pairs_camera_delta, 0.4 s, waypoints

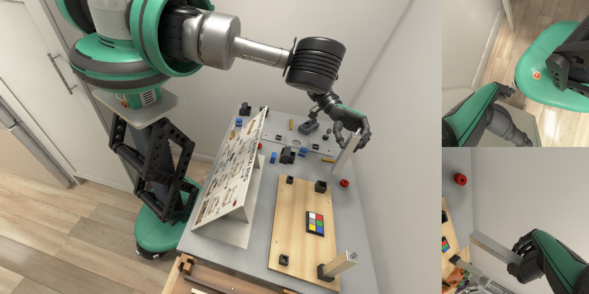R 393 -2 615, -28 84 -47, 96 24 -14, 18, tips 15 29 124, 20 63 126, 4 62 125, -12 61 121, -28 59 109. L -442 52 1284, -48 85 22, -64 -16 -76, 96, tips 15 12 123, 21 -106 124, 4 -106 125, -13 -107 122, -28 -104 102. Base. Camera 1484, 3 -70 -72

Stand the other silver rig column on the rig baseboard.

R: position x=-4 y=+47 z=+51 rotation rx=+0.0 ry=-0.2 rz=+0.1 grip=-15 thumb thumb_x=-1 thumb_y=+25 thumb_z=-9 index index_x=+1 index_y=-15 index_z=-5 middle middle_x=+1 middle_y=-5 middle_z=-2 ring ring_x=+1 ring_y=-3 ring_z=-1 little little_x=+0 little_y=-1 little_z=+0 | L: position x=-1 y=+1 z=-1 rotation rx=-0.3 ry=+0.1 rz=+0.0 thumb thumb_x=+0 thumb_y=+0 thumb_z=+0 index index_x=+0 index_y=+0 index_z=+0 middle middle_x=+0 middle_y=+0 middle_z=+0 | base forward=+0 left=+0 turn_left=+0.1
